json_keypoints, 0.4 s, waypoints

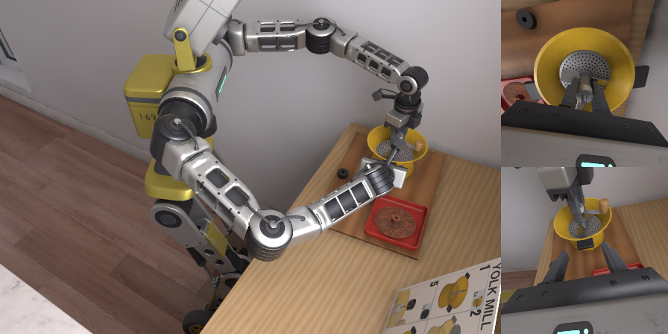R 552 -29 142, 25 81 -53, 96 -30 -1, 62. L 594 108 112, 0 -1 -100, 63 78 0, 24. Base. Camera 369 -867 955, -16 69 -71, 98 17 -6
{"right": {"points": [521.9, -126.6, 205.4, 512.2, -17.2, 141.9, 590.9, -41.6, 141.4]}, "left": {"points": [593.8, 108.5, 231.9, 607.6, 124.9, 111.8, 579.9, 90.8, 112.0]}, "base": [0.0, 0.0, 0.000]}

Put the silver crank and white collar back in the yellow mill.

{"right": {"points": [521.3, -126.8, 204.9, 512.1, -17.3, 141.5, 590.9, -41.6, 141.6]}, "left": {"points": [593.6, 108.3, 229.7, 600.1, 115.6, 109.7, 587.3, 99.9, 109.8]}}
